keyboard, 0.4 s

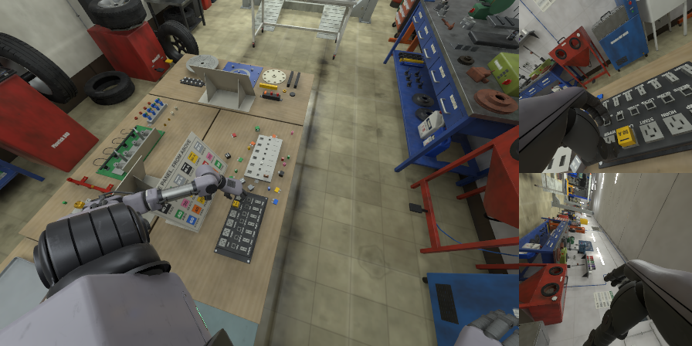R 507 493 -139, 95 30 -3, 19 -52 84, 96, tips 15 -12 123, 26 105 124, 5 106 125, -16 106 122, -40 102 103. L -118 818 313, -1 100 -3, -100 -1 3, 39, tips 15 -20 124, 23 -73 125, 5 -74 125, -11 -40 64, -27 -37 58. Base. Camera 1763, 0 87 49, 100 0 0

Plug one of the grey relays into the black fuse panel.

L> d4 f1 w18 k1 q16 j1
